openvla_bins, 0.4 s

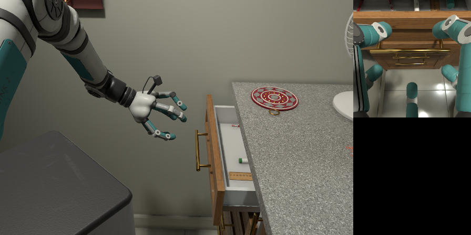R -6 15 931, 85 46 28, -45 89 -9, 89, tips 0 -52 147, 50 -16 147, 31 42 146, -31 42 146, -50 -16 147. Camera 679, 1 -83 -56

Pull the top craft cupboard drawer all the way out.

148 164 155 128 122 135 117 128 132 128 124 129 128 125 125 128 131 125 128 132 130 128
